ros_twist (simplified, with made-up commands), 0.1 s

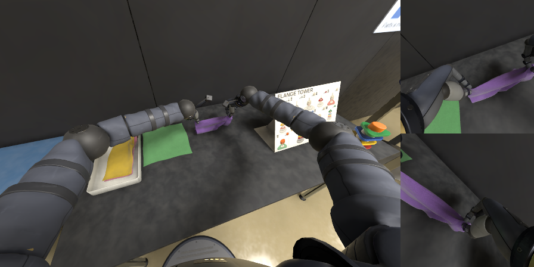R 725 -269 90, 5 -8 -100, 97 24 3, 0, tips 15 39 123, 17 53 124, 7 45 63, -10 43 56, -22 41 51. L 683 -75 107, 12 -36 -93, -97 -23 -4, 0, tips 11 -42 125, 17 -54 127, 6 -45 63, -10 -43 56, -22 -42 51. Base. Head -8 46. Camera 130 -11 582, 69 -10 -72, -14 -99 0

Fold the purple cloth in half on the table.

right_twist: {linear: {x: -0.054, y: -0.003, z: -0.046}, angular: {x: -0.03, y: 0.03, z: 0.05}}
right_gripper: {position: 0.000}
right_thumb: {thumb_x: 0.000, thumb_y: 0.000, thumb_z: 0.000}
right_index: {index_x: 0.000, index_y: 0.000, index_z: 0.000}
right_middle: {middle_x: 0.000, middle_y: 0.000, middle_z: 0.000}
right_ring: {ring_x: 0.000, ring_y: 0.000, ring_z: 0.000}
right_little: {little_x: 0.000, little_y: 0.000, little_z: 0.000}
left_twist: {linear: {x: -0.073, y: -0.007, z: -0.062}, angular: {x: -0.03, y: 0.08, z: 0.09}}
left_gripper: {position: 0.000}
left_thumb: {thumb_x: 0.000, thumb_y: 0.000, thumb_z: 0.000}
left_index: {index_x: 0.000, index_y: 0.000, index_z: 0.000}
left_middle: {middle_x: 0.000, middle_y: 0.000, middle_z: 0.000}
left_ring: {ring_x: 0.000, ring_y: 0.000, ring_z: 0.000}
left_little: {little_x: 0.000, little_y: 0.000, little_z: 0.000}
cmd_vel: {linear: {x: 0.000, y: 0.000}, angular: {z: 0.00}}
head: {pan: 0.00, tilt: 0.00}
